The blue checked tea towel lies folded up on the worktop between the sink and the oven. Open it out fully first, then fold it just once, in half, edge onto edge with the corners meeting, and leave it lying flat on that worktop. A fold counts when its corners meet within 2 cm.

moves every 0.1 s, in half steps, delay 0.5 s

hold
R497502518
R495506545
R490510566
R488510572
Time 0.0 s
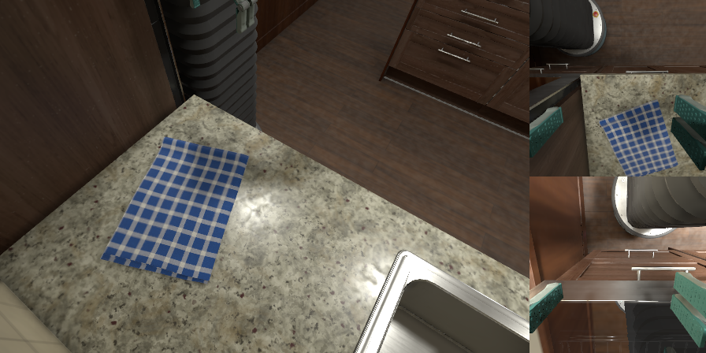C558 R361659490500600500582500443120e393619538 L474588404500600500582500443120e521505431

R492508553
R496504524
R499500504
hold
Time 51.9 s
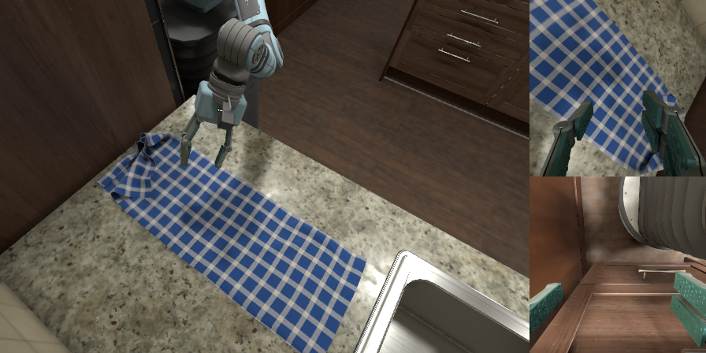C558 R359708505500600500582500443120e386663557 L474627337472587459407465489060e498612408

L551508465491492489500
L519502487
hold
L500498500
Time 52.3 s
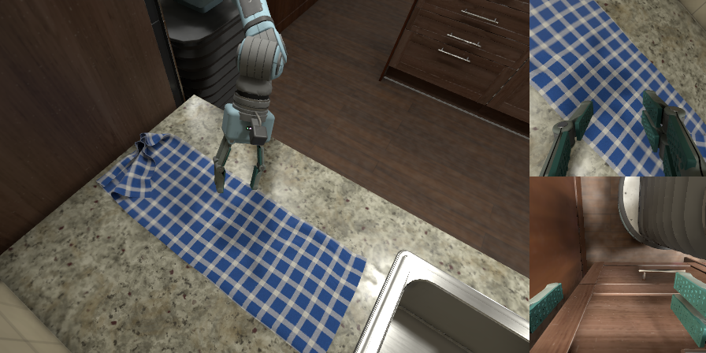C558 R359708505500600500582500443120e386663557 L490629326488584448404476483060e499609408

L500502500497496498510
L497518500491486496500
L493536500485478494500
L493550500480478491500
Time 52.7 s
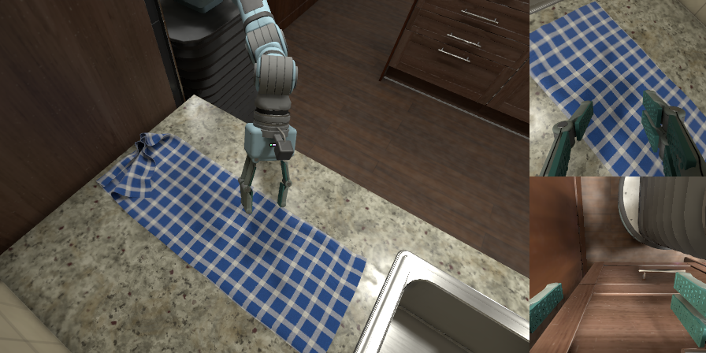C558 R359708505500600500582500443120e386663557 L499630320496582444404481479060e499607407

L494556501476482488500
L496560502474488484500
L498560503475492483500
L498546503485498487500
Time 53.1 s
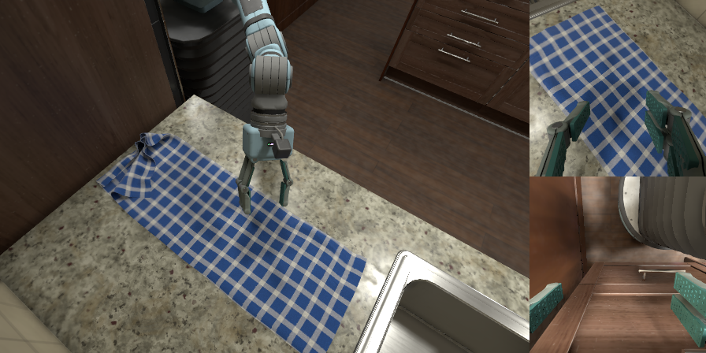C558 R359708505500600500582500443120e386663557 L498633320502580440405482474070e500614409

L499530502
L499518502500500500500
L500510500
L500504500
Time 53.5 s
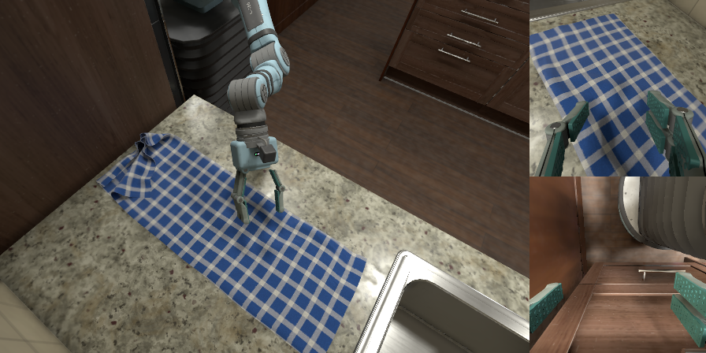C558 R359708505500600500582500443120e386663557 L497645320517567428407486465070e503629417

hold
hold
L500504500503500500500
L501506498503502500500
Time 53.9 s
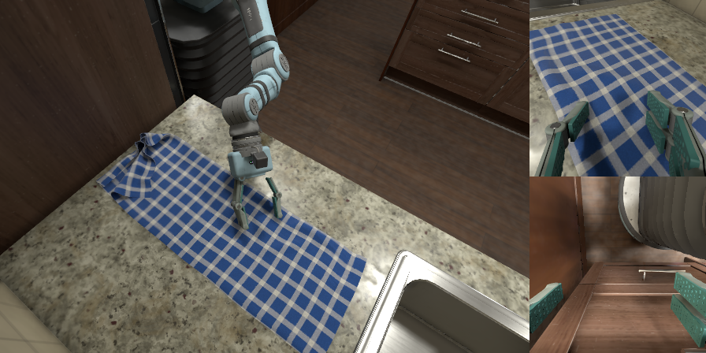C558 R359708505500600500582500443120e386663557 L497651320520563425407488465070e503631419

L505506482503504500500
L509506462502506501500
L512506452498508499500
L512506452492508497500
L510506454488506496500
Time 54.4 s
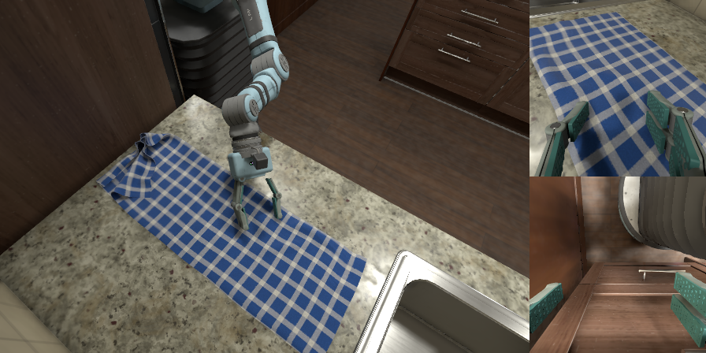C558 R359708505500600500582500443120e386663557 L497651320520563425407488465070e503631418

L510506454483506496500
L510506454481506496500
L511500456482504497500
L507468473494496508500
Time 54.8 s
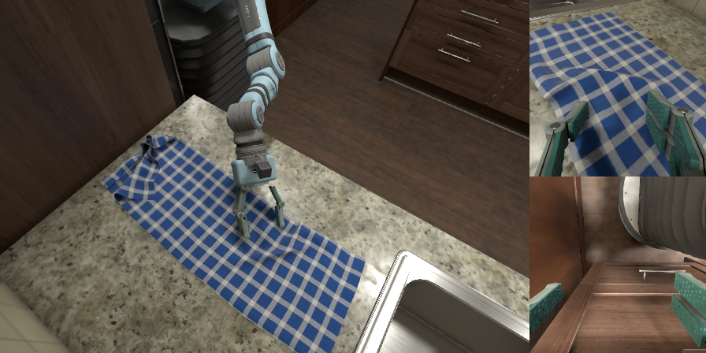C558 R359708505500600500582500443120e386663557 L499651311516562423405488471070e498626414

L499430494505490518490
L489424519511486522460
L479438541511486522460
L468456556511484520460
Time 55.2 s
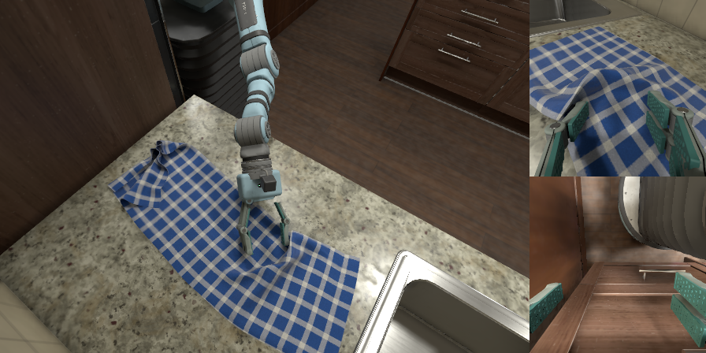C558 R359708505500600500582500443120e386663557 L501651303514553416404486476070e494622411

L461472566509484519470
L458478573505484518500
L456478577502484518500
L455478578500482522500
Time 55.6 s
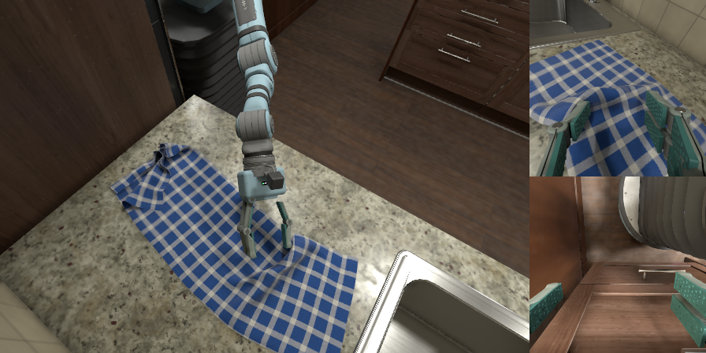C558 R359708505500600500582500443120e387663557 L500639304513558419409475468053e496618410

L458480573501484520500
L474488548501490513500
hold
hold
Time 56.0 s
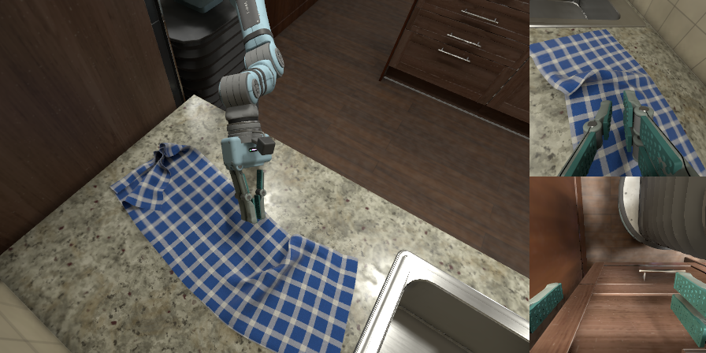C558 R359708505500600500582500443120e387663557 L491632319514562423417465456014e500625414

hold
hold
hold
L487500508504496515500
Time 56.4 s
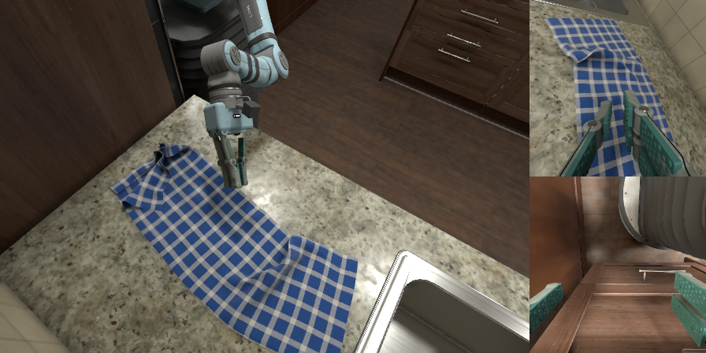C558 R359708505500600500582500443120e387663557 L485629331514563423426455450014e502628416

L477502516507490529500
L472504519509488536500
L470506518509488536500
L471504517511488537500
